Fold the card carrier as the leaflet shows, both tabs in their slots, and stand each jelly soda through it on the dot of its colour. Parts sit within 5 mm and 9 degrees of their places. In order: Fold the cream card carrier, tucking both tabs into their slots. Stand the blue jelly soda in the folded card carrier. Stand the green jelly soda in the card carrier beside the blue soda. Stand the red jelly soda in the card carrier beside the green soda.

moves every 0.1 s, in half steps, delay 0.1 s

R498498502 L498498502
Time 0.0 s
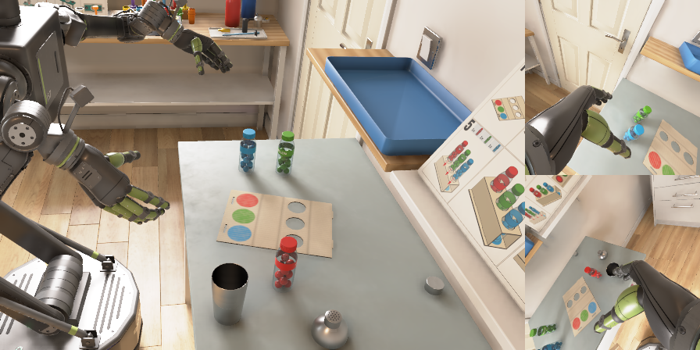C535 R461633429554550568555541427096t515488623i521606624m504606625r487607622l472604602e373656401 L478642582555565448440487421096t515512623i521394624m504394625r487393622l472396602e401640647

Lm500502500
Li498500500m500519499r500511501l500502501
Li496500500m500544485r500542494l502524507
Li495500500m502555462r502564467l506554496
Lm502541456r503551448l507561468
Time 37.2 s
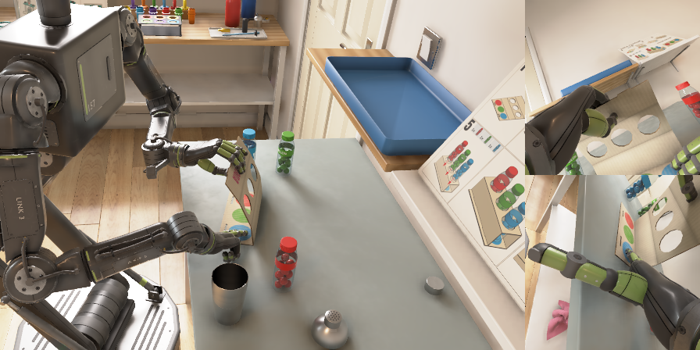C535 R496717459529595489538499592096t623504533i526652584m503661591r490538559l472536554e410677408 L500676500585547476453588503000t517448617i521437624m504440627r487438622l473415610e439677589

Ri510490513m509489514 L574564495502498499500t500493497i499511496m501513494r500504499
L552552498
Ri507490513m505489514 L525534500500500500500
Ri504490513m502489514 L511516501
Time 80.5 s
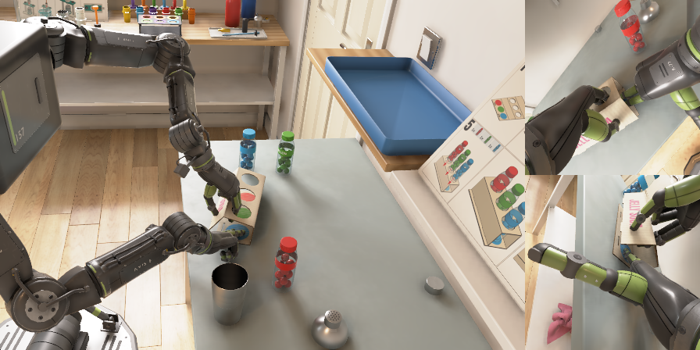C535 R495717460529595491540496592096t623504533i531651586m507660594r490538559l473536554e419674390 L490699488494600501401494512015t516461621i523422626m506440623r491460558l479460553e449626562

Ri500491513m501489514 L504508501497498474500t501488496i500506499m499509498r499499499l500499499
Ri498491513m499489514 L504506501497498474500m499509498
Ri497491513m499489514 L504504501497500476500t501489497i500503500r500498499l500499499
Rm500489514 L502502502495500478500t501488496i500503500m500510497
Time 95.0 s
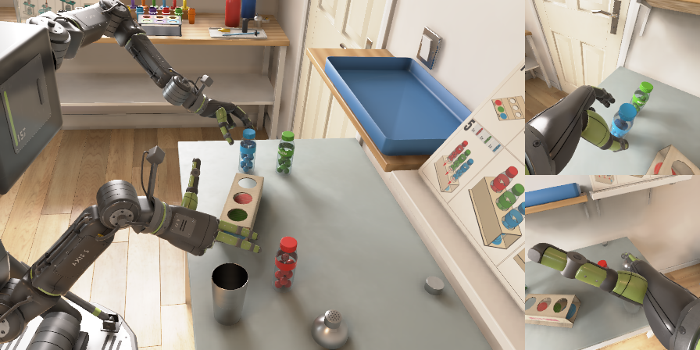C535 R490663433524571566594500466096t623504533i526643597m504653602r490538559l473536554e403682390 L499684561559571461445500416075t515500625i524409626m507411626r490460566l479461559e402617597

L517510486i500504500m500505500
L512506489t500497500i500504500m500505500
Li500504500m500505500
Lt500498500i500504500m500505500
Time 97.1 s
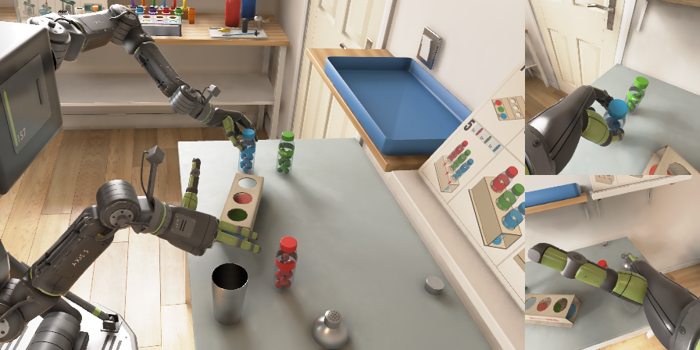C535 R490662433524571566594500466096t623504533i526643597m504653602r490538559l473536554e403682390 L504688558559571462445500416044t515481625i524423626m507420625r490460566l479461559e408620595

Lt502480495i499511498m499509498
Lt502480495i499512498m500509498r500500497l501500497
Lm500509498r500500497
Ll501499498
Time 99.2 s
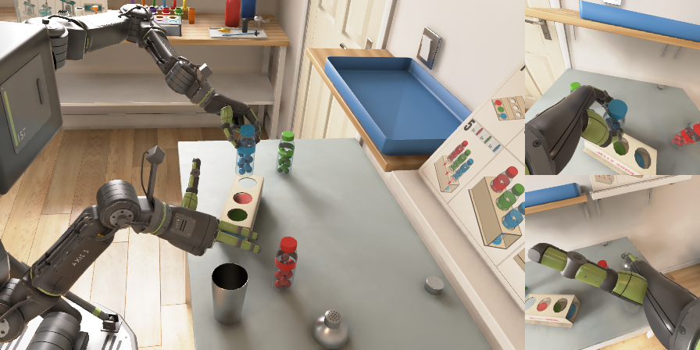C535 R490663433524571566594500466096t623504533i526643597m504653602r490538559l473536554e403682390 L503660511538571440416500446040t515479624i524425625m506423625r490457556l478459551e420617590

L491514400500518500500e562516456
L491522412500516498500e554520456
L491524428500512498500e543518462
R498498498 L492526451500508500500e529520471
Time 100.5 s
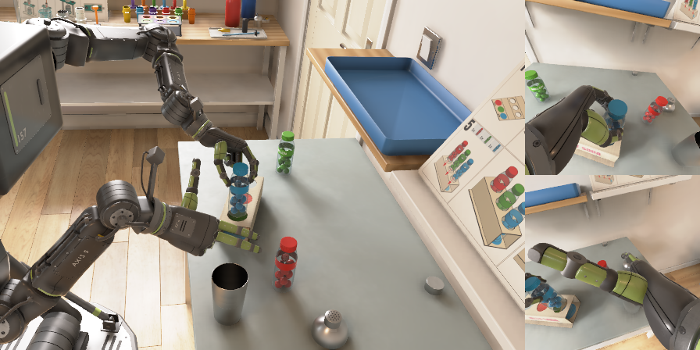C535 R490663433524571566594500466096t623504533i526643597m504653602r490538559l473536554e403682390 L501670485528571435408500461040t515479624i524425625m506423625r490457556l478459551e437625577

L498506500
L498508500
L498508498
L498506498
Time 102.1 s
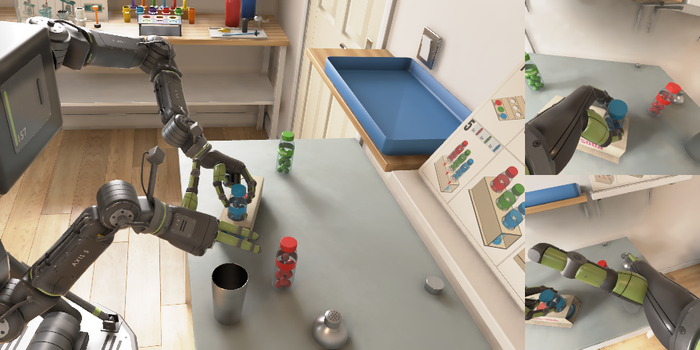C535 R490663433524571566594500466096t623504533i526643597m504653602r490538559l473536554e403682390 L501686486528571435408500461040t515479624i524425625m506423625r490457556l478459551e436633574

L498502500
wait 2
Lt501490498i499506499m500504499
L498498500t499500500i499500500m499500500
L498494500t500502500i500498500m500498500
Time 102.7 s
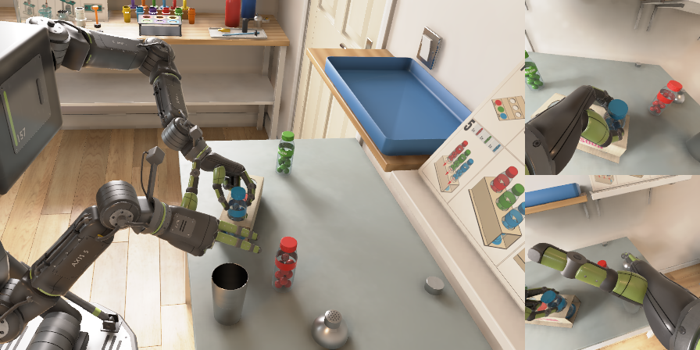C535 R490663433524571566594500466096t623504533i526643597m504653602r490538559l473536554e403682390 L501688485528571435408500461041t516480624i524425625m507423625r490457556l478459551e436634574

L498490500t500504500i500496500m500496500
L497486503t500511500i500490500m500490500r500501502l500501502
L493482508t500524500i500478500m500478500r500503503l501503503
L491480516i500483500m500483500r500501505l500502505
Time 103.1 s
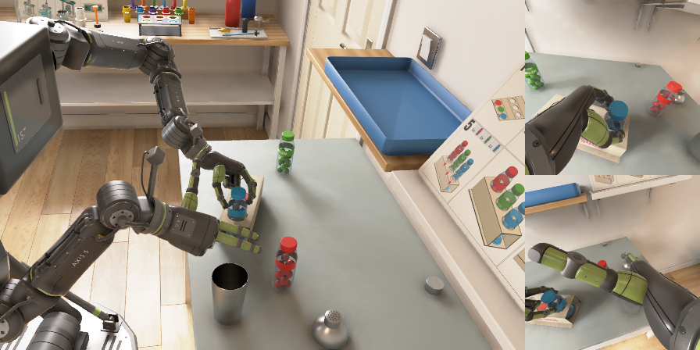C535 R490663433524571566594500466096t623504533i526643597m504653602r490538559l473536554e403682390 L500687486528571435408500461047t516483624i524422625m507420625r490457556l478459551e435633575

L487476525t500513500i500488500r500501503l500501503
L482468539r500499505l500500502
L480462551r500501505l501500502e462464541
L483462565500496500500t500499500e454458544
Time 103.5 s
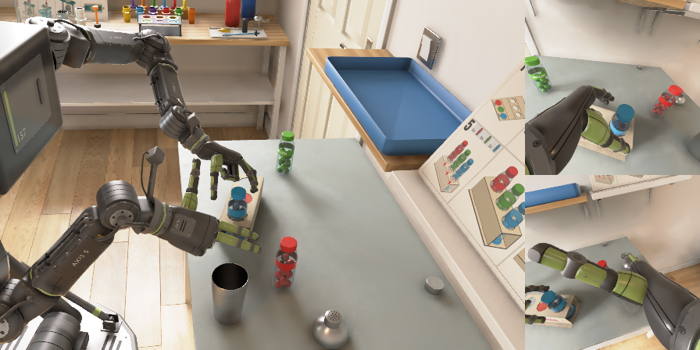C535 R490663433524571566594500466096t623504533i526643597m504653602r490538559l473536554e403682390 L498681492528571435408500460090t515506625i524401626m507401625r490459561l478461556e431630580

L491464575500492500500r500500502l501500502
L504470585500486500500r500500501l500500502
L517476590500482500500
L526482595500478500500
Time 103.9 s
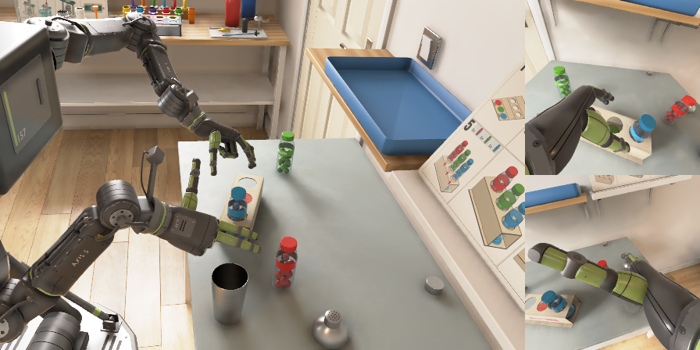C535 R490662433524571566594500466096t623504533i526643597m504653602r490538559l473536554e403682390 L497674508532571437411500455089t515505625i524401626m507401625r490459565l479461558e420622589

L529486598500476500500
L531486596500476500500
L531488598500476500500
L533488595500476500500
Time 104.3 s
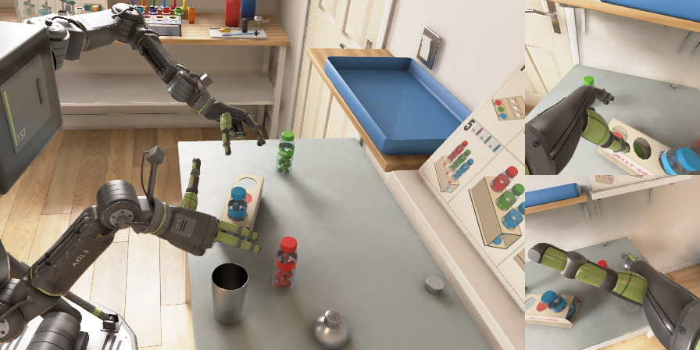C535 R490662433524571566594500466096t623504533i526643597m504653602r490538559l473536554e403682390 L503671530542571443420500440089t515505625i524401626m507401625r490460566l478461559e411618594

L534492595502476500500e487486507
L540496594502478500500e497488503
L541500589500478500500
L539506578500480500500
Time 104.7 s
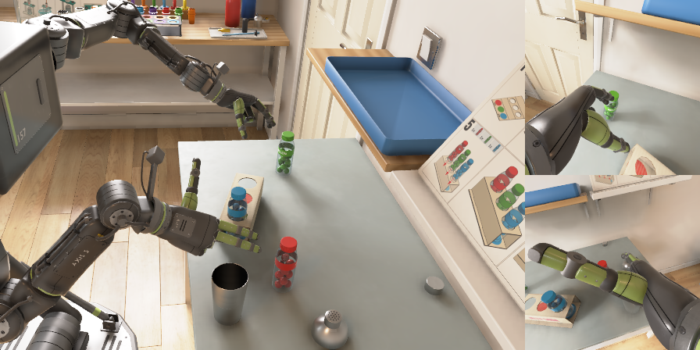C535 R490662433524571566594500466096t623504533i526643597m504653602r490538559l473536554e403682390 L512670551551571451431500427089t515505625i524401626m507401625r490460566l478461559e408616595

L534508564500484500500
L524506546500488500500
L514502528502492500500
L506500511
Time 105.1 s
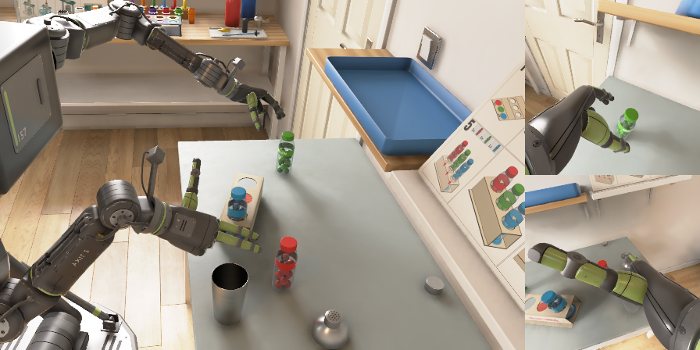C535 R490663433524571566594500466096t623504533i526643597m504653602r490538559l473536554e403682390 L520672566556571458441499420089t515505625i524401626m507401625r490460566l478461559e410616594

hold
hold
hold
L503508493t500497499i500503499m500505500
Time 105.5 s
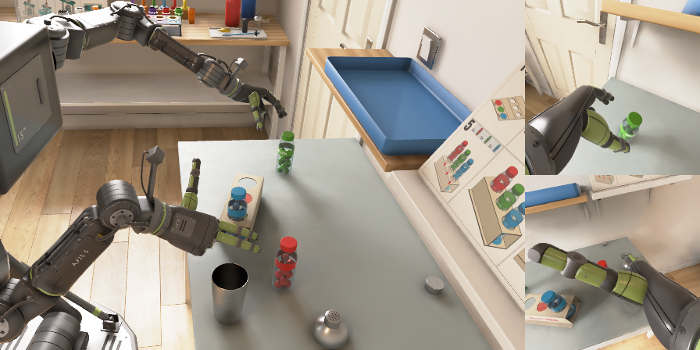C535 R490662433524571566594500466096t623504533i526643597m504653602r490538559l473536554e403682390 L521672568557571459442500419089t515505625i524401626m507401625r490460566l478461559e411617594

L508520490
L517534484t500497499i500503499m500505500
L524544479t500495500i500505500m500505500
L527544474t500493500i500507500m500505500
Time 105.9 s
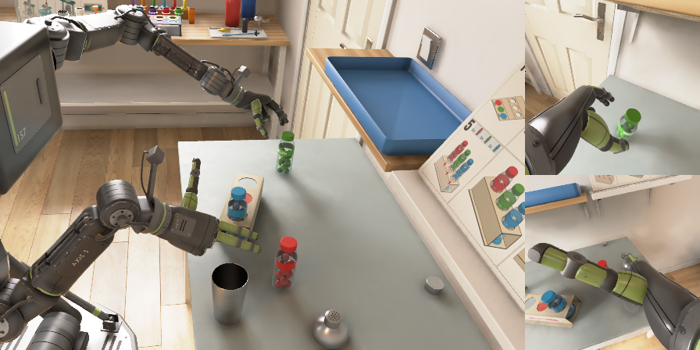C535 R490662433524571566594500466096t623504533i526643597m504653602r490538559l473536554e403682390 L524678566557571459442500419081t515501624i524405625m506407625r490460566l478461559e414619592

L528536476t500493500i500507500m500505500e538520478
L526526478t500494500i500506500m500505500e536514478
L523518481t499494500i500506500m500505500
L515512485t500494500i500506500m500505500
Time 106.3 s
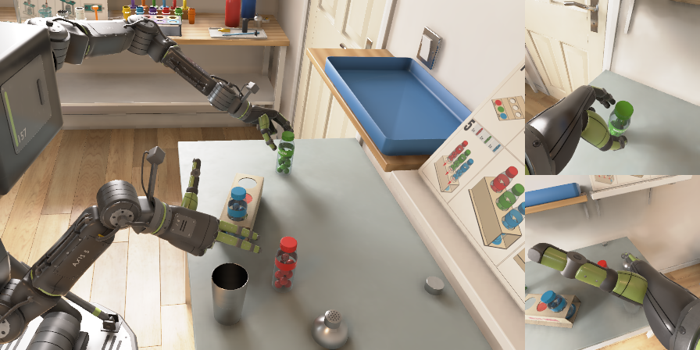C535 R490663433524571566594500466096t623504533i526643597m504653602r490538559l473536554e403682390 L530686561557571459442500419067t515494624i524412625m506412625r490460566l478461559e423624588

L510506490t500495500i500506500m500505500
L505500495t500495500i500506500m500505500
Lt500496500i500505500m500505500
Lt500496500i500505500m500505500
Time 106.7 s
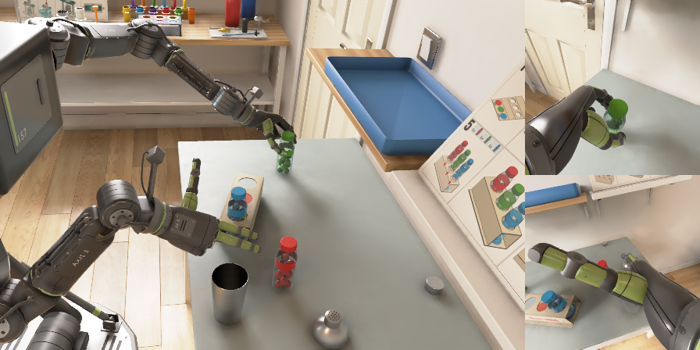C535 R490662433524571566594500466096t623504533i526643597m504653602r490538559l473536554e403682390 L533688559557571459442500419052t515487624i524421625m506419625r490460566l478461559e426625585

Lt500496500i500505500m500505500
Lt500496500m500505500
Lt500496500i500504500m500505500
Lt500497500i500501500m500501500
Lt500489499i500504500m500504499r500500498l500499499
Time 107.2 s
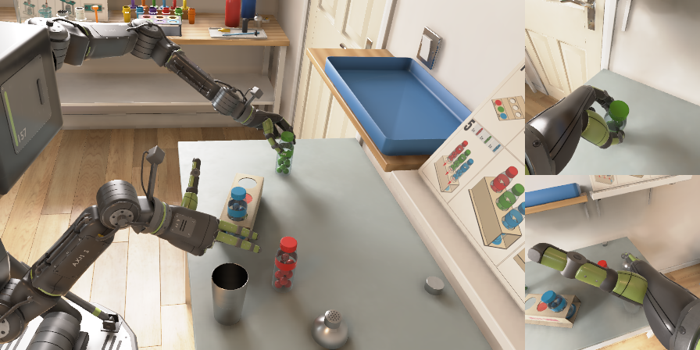C535 R490662433524571566594500466096t623504533i526643597m504653602r490538559l473536554e403682390 L533688559557571459442500419044t515484624i524425625m506424625r490460566l478461559e426625585

Lt501481497i499507499m500508498r500500497l501500497
Lt501480496i499509498m500509497l501499497
Lt501480496i499511498m499512497r500500497
Lr500500497l501499498
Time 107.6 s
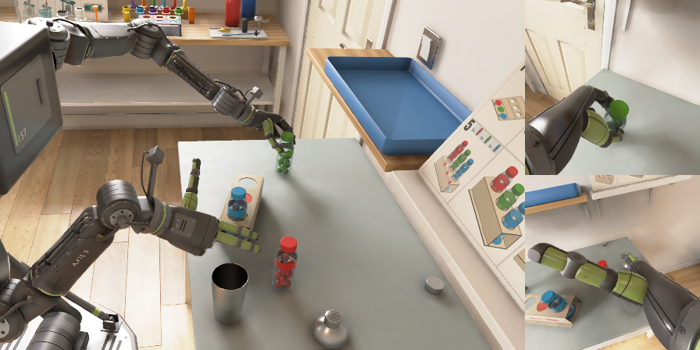C535 R490663433524571566594500466096t623504533i526643597m504653602r490538559l473536554e403682390 L533688559557571459442500419041t515481624i524426625m507424625r490460564l479461557e426625585

Li499511498l500500498
Lt501480496m500511497r500500497l500500498
L498496498
L498492498r500499497l500499498
L497486497
L494470493
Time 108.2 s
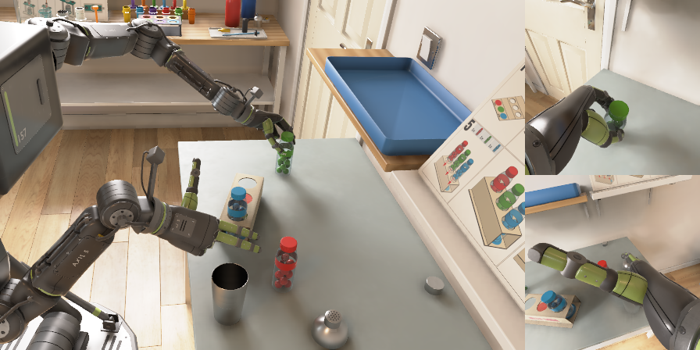C535 R490663433524571566594500466096t623504533i526643597m504653602r490538559l473536554e403682390 L533688559557571459442500419040t515481624i524427625m506425625r490460559l479460554e426625585

L491452486500502498500t502479495r499499498l500499498
L482438471500506498500
L472432455500512500500
L465434440500516500500
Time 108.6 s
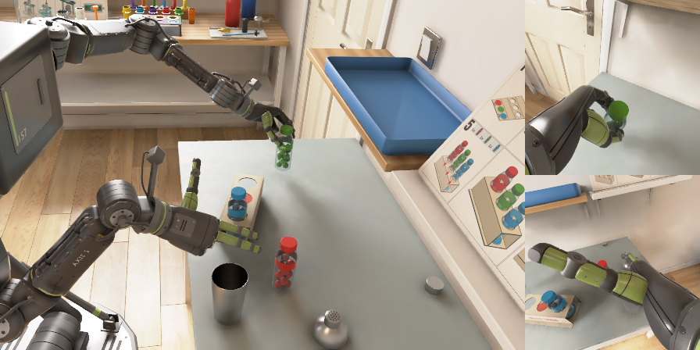C535 R490663433524571566594500466096t623504533i526643597m504653602r490538559l473536554e403682390 L531680556557571458440500420040t515481624i524427625m506425625r490458556l478458551e423622587

L458440427500518500500e486474511
L456446417500520500500e495476505
L455454412500522500500
L454466408500522500500
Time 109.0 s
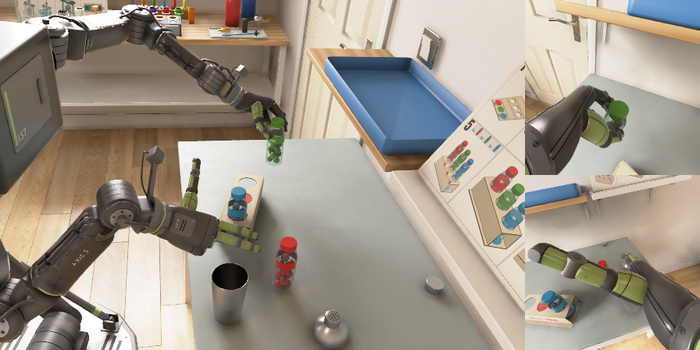C535 R490662433524571566594500466096t623504533i526643597m504653602r490538559l473536554e403682390 L523668543552571452432500427040t515481624i524427625m506425625r490458556l478458551e420617590

L454474408500520500500
L453486404500518500500
L451500406500518500500
L453510416500516500500e523512485
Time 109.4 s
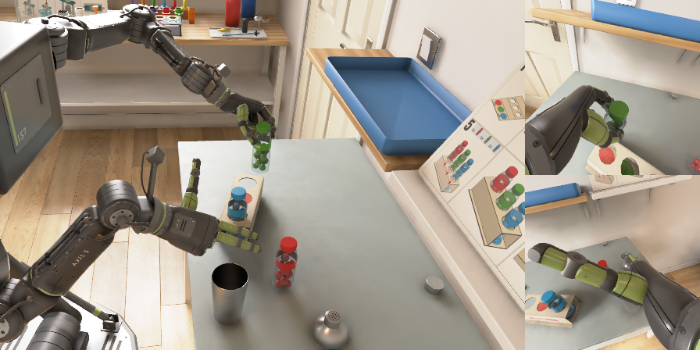C535 R490663433524571566594500466096t623504533i526643597m504653602r490538559l473536554e403682390 L512662521543571444421500439040t515481624i524427625m506425625r490458556l478458551e422617589

L460518429498512500500e525512482
L470524445498508500500e523514483
L480524463500506500500t503479496r500499500
L488516482
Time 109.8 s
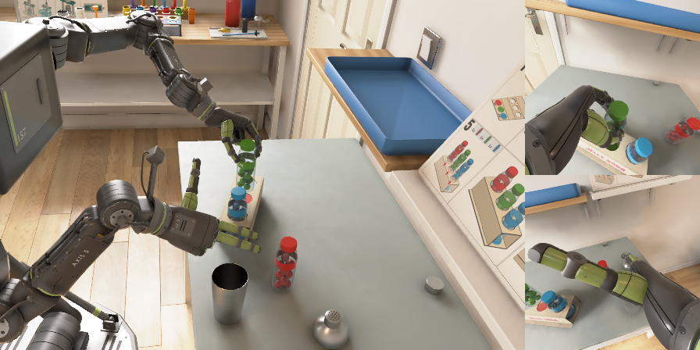C535 R490662433524571566594500466096t623504533i526643597m504653602r490538559l473536554e403682390 L504666505537571440415500447040t515481624i524427625m506425625r490458556l478458551e427620585

L495510495
L498504498
L498500498
hold
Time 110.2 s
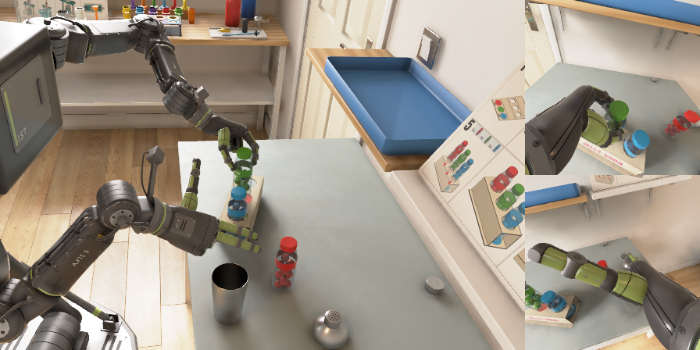C535 R490662433524571566594500466096t623504533i526643597m504653602r490538559l473536554e403682390 L503670503537571440415500448040t515481624i524427625m506425625r490457556l478458551e428622584

hold
L498496500
L500498500
L502502502
L502504500
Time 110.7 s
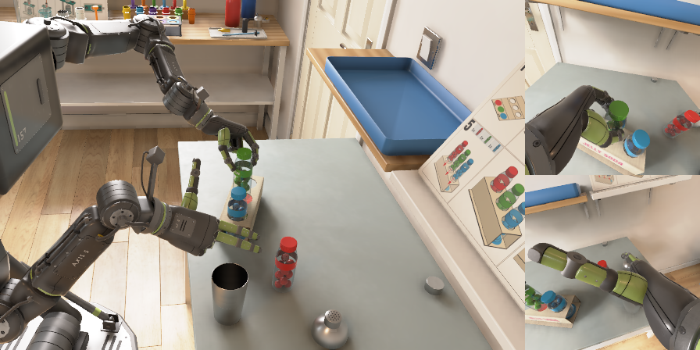C535 R490662433524571566594500466096t623504533i526643597m504653602r490538559l473536554e403682390 L503670503537571440415500448040t515481624i524427625m506425625r490457556l478458551e428622584

L502506500
L500508500
L498508500
L496506499
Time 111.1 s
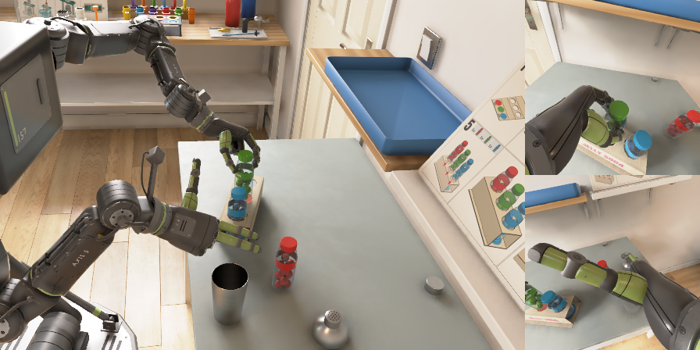C535 R490663433524571566594500466096t623504533i526643597m504653602r490538559l473536554e403682390 L504671503537571440415500448040t515481624i524427625m506425625r490457556l478458551e428623584

L498504498
L498502498
hold
hold
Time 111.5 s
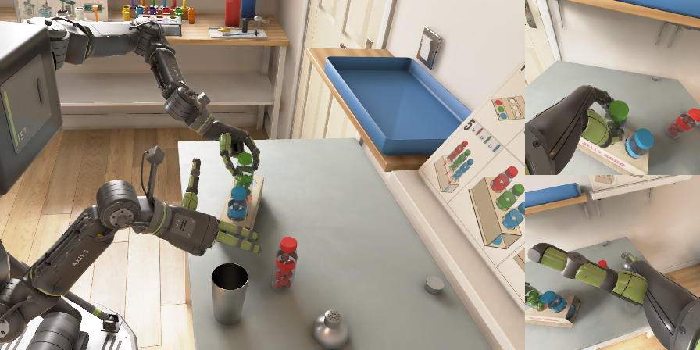C535 R490663433524571566594500466096t623504533i526643597m504653602r490538559l473536554e403682390 L503674503537571440415500448040t515481624i524427625m506425625r490457556l478458551e428624584

hold
L498510498
L498526498
L498542498
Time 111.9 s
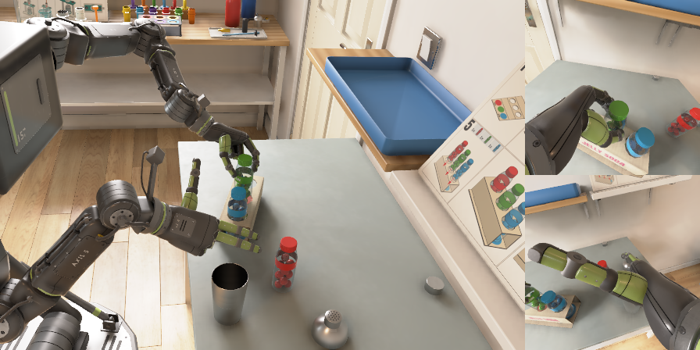C535 R490662433524571566594500466096t623504533i526643597m504653602r490538559l473536554e403682390 L503676503536571440415500448040t515481624i524427625m506425625r490457556l478458551e428624584

L498550500e504520491
L496542499
L496528499
L498518500
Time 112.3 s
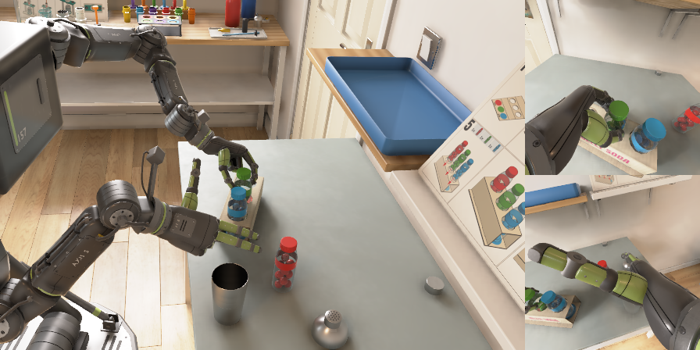C535 R490662433524571566594500466096t623504533i526643597m504653602r490538559l473536554e403682390 L503685503536571440415500448040t515481624i524427625m506425625r490457556l478458551e429628582

L498510498
L498502498
hold
hold
Lt500489498i499505499m500505499
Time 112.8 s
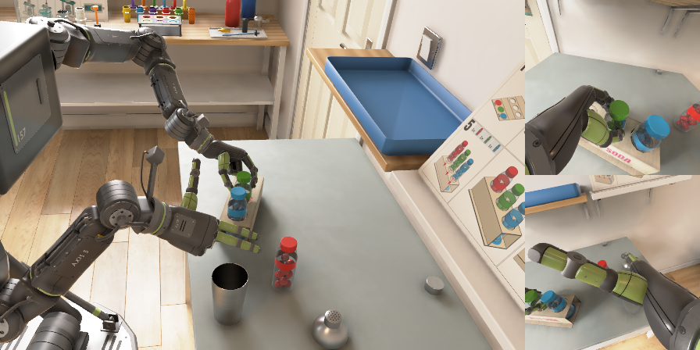C535 R490663433524571566594500466096t623504533i526643597m504653602r490538559l473536554e403682390 L503688503537571440415500448040t516481625i524427625m506425625r490457556l478458551e429630582

L498498498t499500500i499500500m500501500
L498494498t500502500i500498500m500498500
L498492500t500504500i500496500m500496500
L497486503t500509500i500490500m500490500r500501502l500501501
L493482506t500522499i500478499m500478499r500503503l501503503
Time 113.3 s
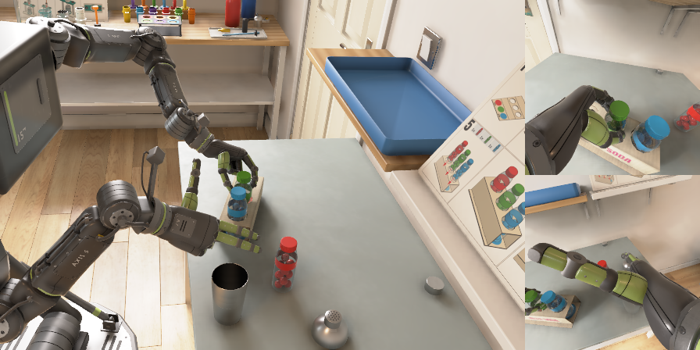C535 R490663433524571566594500466096t623504533i526643597m504653602r490538559l473536554e403682390 L503687503536571440415500448047t516485625i524423625m506422625r490457556l478458551e429630582

L488480513i500479500m500480500r500502506l501502505
L485478524t499513500i500487500r500501504
L478470533i500496500m500496500r500500503l500500502
L475462538r500500502l500500503
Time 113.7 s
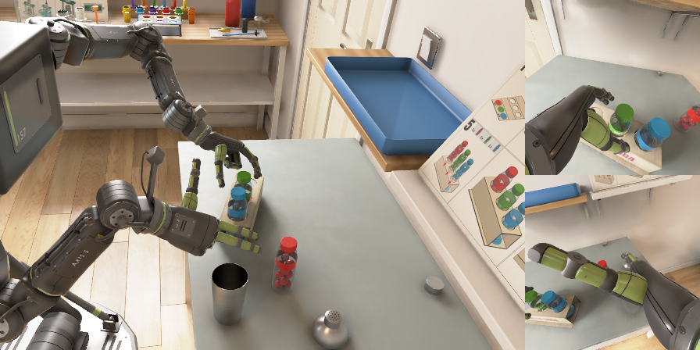C535 R490662433524571566594500466096t623504533i526643597m504653602r490538559l473536554e403682390 L501683507537571440415500448090t515506624i524401625m506401626r490460562l479461555e426627585

L478456531r500500502
L489452515500504500500r500500502l500500503
L505452487500506500500r500500502e505476503
L524456458500508500500r500500502e536486484
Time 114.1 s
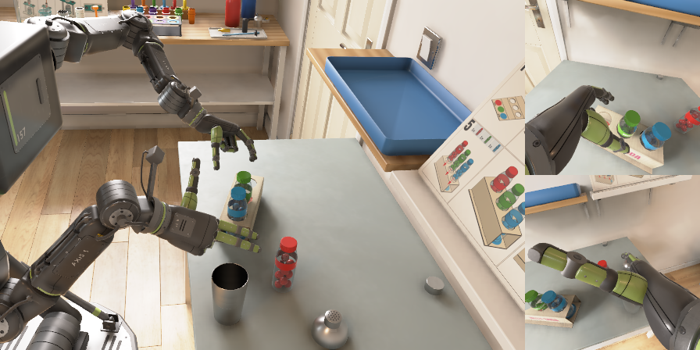C535 R490662433524571566594500466096t623504533i526643597m504653602r490538559l473536554e403682390 L497673513536571439414500449090t515506625i524401625m506401625r490460564l478461558e418622590

L539466432500510500500r500500502l501500501e560496467
L546474419500512500500e572500454
L548482410502514500500e576506443
L550488410500514498500e573506438
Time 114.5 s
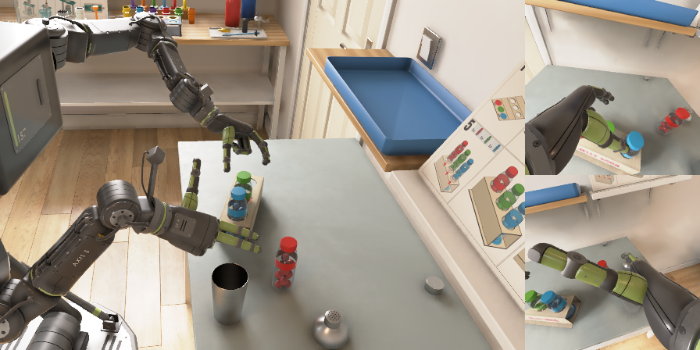C535 R490662433524571566594500466096t623504533i526643597m504653602r490538559l473536554e403682390 L506667498530571436410499456090t515506625i524401625m506401625r490460566l479461560e429620584

L550498410500514498500e569506432
L548506410500514500500e565504429
L548512410500514500500
L547514412500514500500
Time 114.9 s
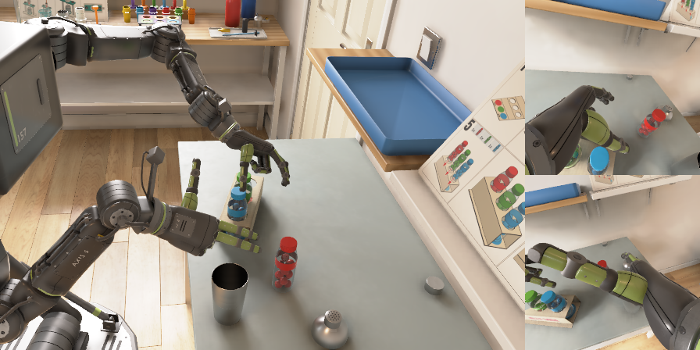C535 R490663433524571566594500466096t623504533i526643597m504653602r490538559l473536554e403682390 L516667481524571434406500465090t515506625i524401625m506401625r490460566l479461560e445621569

L543516421500514500500
L535514435500512498500
L523512454500510498500e523500454
L513508473
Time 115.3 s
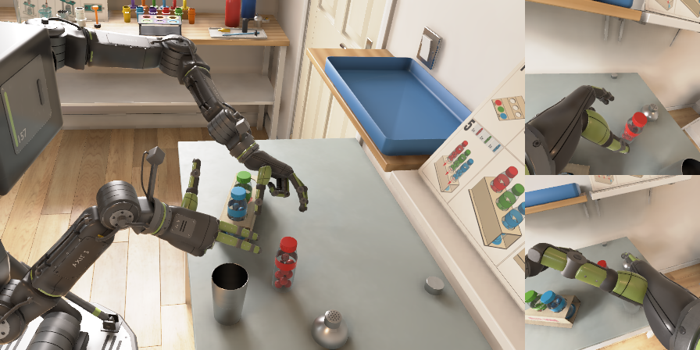C535 R490663433524571566594500466096t623504533i526643597m504653602r490538559l473536554e403682390 L526671462517571431403500476090t515506625i524401625m506401625r490460566l479461560e454623554

L506500489500502500500
L501500496
L498498500
hold
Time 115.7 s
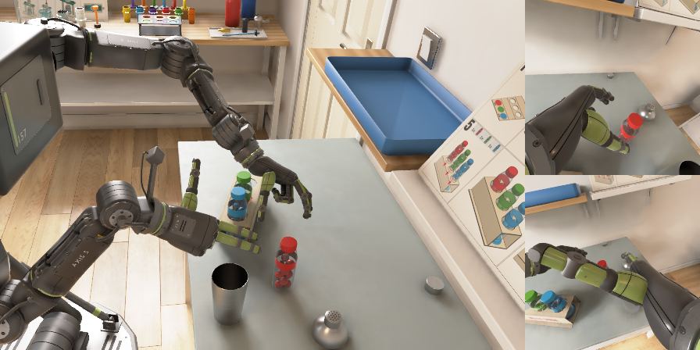C535 R490662433524571566594500466096t623504533i526643597m504653602r490538559l473536554e403682390 L528672459515571431402500478090t515506625i524401625m506401625r490460566l479461560e456622550

L498498500t500497500i500505500m500505500
L499506494
L498514488i500505500m500505500
L498528480t500497499i500505500m500505500
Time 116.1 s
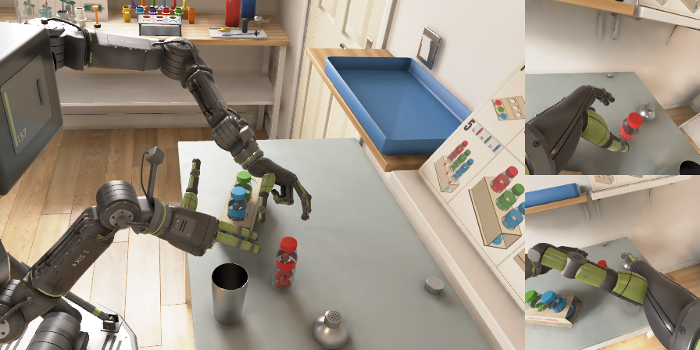C535 R490662433524571566594500466096t623504533i526643597m504653602r490538559l473536554e403682390 L528673458515571431402500478083t515503625i524406625m506405625r490460566l479461560e456623550

L500538473i500505500m500505500
L502542469t500497500i500505500m500505500
L502536469t500495500i500505500m500505500
L502528471t500494500i500505500m500505500
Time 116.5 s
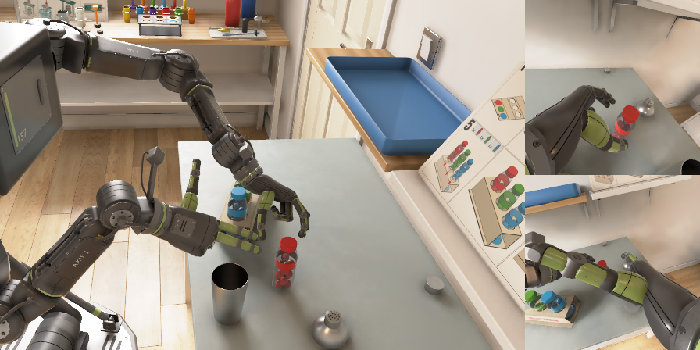C535 R490663433524571566594500466096t623504533i526643597m504653602r490538559l473536554e403682390 L528682453515571431402500478074t515500624i524412625m506411625r490460566l479461560e457629544

L502522473i500505500m500505500
L503516475t500495500i500505500m500505500e506508468
L503514477t500495500i500505500m500505500
L503508483t500495500i500505500m500505500
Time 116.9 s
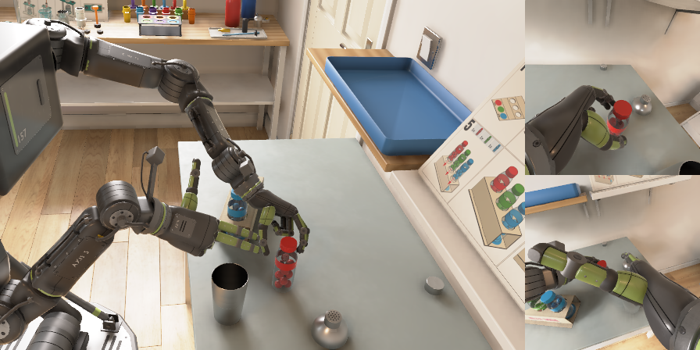C535 R490662433524571566594500466096t623504533i526643597m504653602r490538559l473536554e403682390 L529687446515571431402500478061t515493624i524418625m506417625r490460566l479461560e458633537

L500506490t500495500i500505500m500505500
L499500496t500495500i500505500m500505500
Lt500495500i500505500m500505500
Lt500496500i500505500m500499500
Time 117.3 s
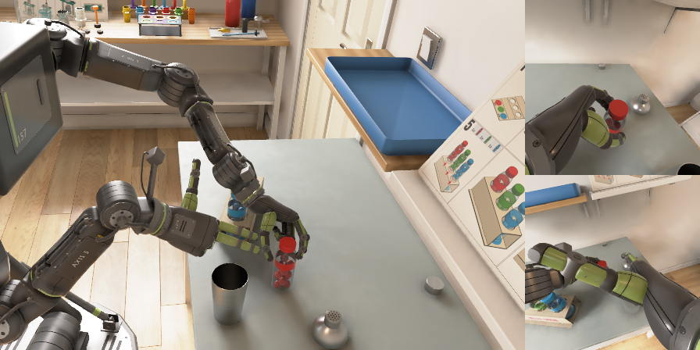C535 R490663433524571566594500466096t623504533i526643597m504653602r490538559l473536554e403682390 L530688444515571431402500478049t515487624i524424625m506423625r490460566l479461560e458634534

Lt500496500i500505500m500498500
Lt500496500i499500500
Li499502500m500503500
Lt501489499i499506499m500507499r500500498l500500498
